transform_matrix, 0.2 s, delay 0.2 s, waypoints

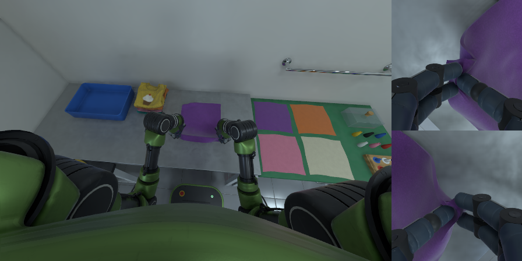R 413 -102 126, 7 1 -100, -78 -62 -6, 0, tips 0 -11 146, 12 6 147, -12 6 146. L 411 126 139, 7 0 -100, 79 -61 5, 0, tips 0 9 145, 12 -3 146, -12 -4 147. Base. Head 5 62. Camera 96 6 784, 47 4 -88, 9 -100 0
right matrix: 0.619 -0.782 0.069 0.413 -0.784 -0.621 0.005 -0.102 0.038 -0.057 -0.998 0.126; gripper: 0.000; thumb: 0.000 -0.011 0.146; index: 0.012 0.006 0.147; middle: -0.012 0.006 0.146
left matrix: 0.610 0.789 0.069 0.411 0.791 -0.611 0.002 0.126 0.044 0.053 -0.998 0.139; gripper: 0.000; thumb: 0.000 0.009 0.145; index: 0.012 -0.003 0.146; middle: -0.012 -0.004 0.147
base: 0.000 0.000 0.000
head: 0.089 1.083

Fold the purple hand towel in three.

right matrix: 0.639 -0.766 0.071 0.382 -0.768 -0.641 0.001 -0.101 0.045 -0.055 -0.997 0.114; thumb: 0.000 0.007 0.137; index: 0.012 -0.007 0.141; middle: -0.012 -0.006 0.141
left matrix: 0.627 0.776 0.069 0.380 0.778 -0.629 0.000 0.127 0.044 0.053 -0.998 0.127; thumb: 0.000 -0.008 0.137; index: 0.012 0.009 0.140; middle: -0.012 0.008 0.141
head: 0.098 1.084
